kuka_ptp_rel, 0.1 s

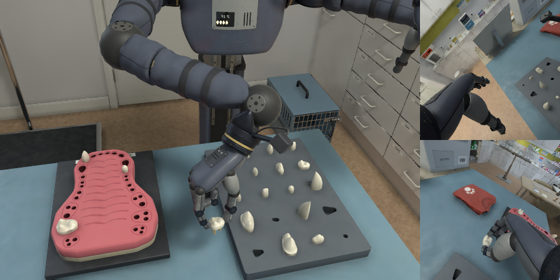R joints 87 10 -93 67 51 -99 133, 678 -98 126, 25 8 -97, 31 -95 0, 13, tips 15 26 125, 15 66 125, 6 44 67, -10 41 60, -21 40 54. L joints 83 55 -51 108 68 -98 43, 546 274 324, 0 0 -100, -100 0 0, 96, tips 15 12 123, 21 -106 124, 4 -106 125, -13 -107 122, -28 -104 102. Torso joints 737. Base. Camera 1133 -159 682, -77 8 -63, 8 100 2

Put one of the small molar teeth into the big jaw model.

R: PTP_REL {A1 -0.12, A2 4.98, A3 0.16, A4 4.13, A5 -0.66, A6 1.18, A7 -1.49}
R: GRIP(0.0)
R: SET_thumb({thumb_x 0.8, thumb_y 1.0, thumb_z 0.0})
R: SET_index({index_x 0.5, index_y -1.4, index_z 0.1})
L: PTP_REL {A1 -0.11, A2 0.05, A3 -0.03, A4 0.10, A5 -0.05, A6 0.09, A7 0.06}
SET_torso({t1 0.9})
